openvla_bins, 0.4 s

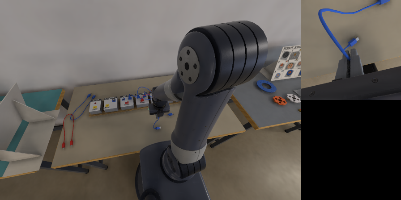R 47 101 689, 1 59 81, 98 -15 10, 3. Base. Head -10 54. Camera 770, 0 -59 -81

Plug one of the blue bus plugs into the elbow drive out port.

87 151 157 128 128 128 0 128 128 128 128 128
